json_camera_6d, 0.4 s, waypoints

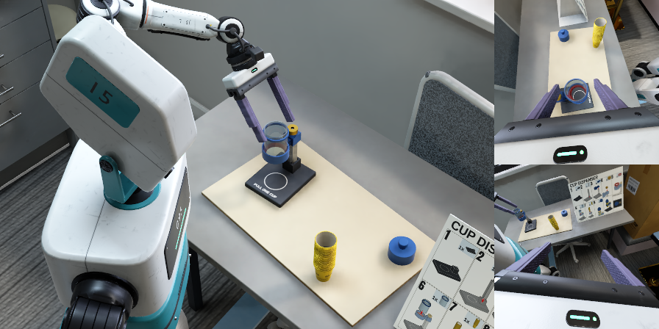R -55 359 1352, 58 3 81, 46 81 -36, 128. L 68 -91 1961, 43 85 31, -71 53 -47, 86. Base. Camera 1590, -2 -69 -73
{"right": {"position": [-0.055, 0.359, 1.352], "rotation": [0.670, -0.587, -0.455, 0.464, 0.809, -0.360], "gripper": 0.128}, "left": {"position": [0.068, -0.091, 1.961], "rotation": [0.563, 0.017, -0.826, -0.708, 0.525, -0.472], "gripper": 0.086}, "base": [0.000, 0.000, 0.000]}

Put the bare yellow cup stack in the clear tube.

{"right": {"position": [-0.055, 0.359, 1.353], "rotation": [0.670, -0.587, -0.455, 0.464, 0.809, -0.360], "gripper": 0.128}, "left": {"position": [0.093, -0.056, 1.890], "rotation": [0.473, 0.079, -0.877, -0.804, 0.447, -0.393], "gripper": 0.086}, "base": [0.000, 0.000, 0.000]}
